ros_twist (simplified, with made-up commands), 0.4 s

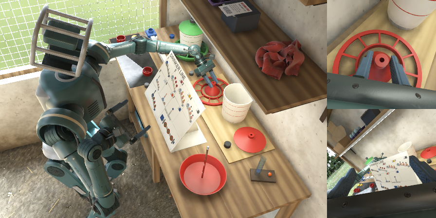R 335 -200 444, 57 82 -7, 73 -54 -42, 110. L 651 398 67, 59 -49 -65, -64 -77 0, 36. Base. Camera 501 -960 1346, -6 66 -75, 99 11 2

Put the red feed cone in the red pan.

right_twist: {linear: {x: 0.000, y: 0.000, z: 0.000}, angular: {x: 0.00, y: 0.00, z: 0.00}}
right_gripper: {position: 0.110}
left_twist: {linear: {x: 0.000, y: 0.000, z: 0.000}, angular: {x: -0.01, y: 0.01, z: 0.00}}
left_gripper: {position: 0.014}
cmd_vel: {linear: {x: 0.000, y: 0.000}, angular: {z: 0.000}}
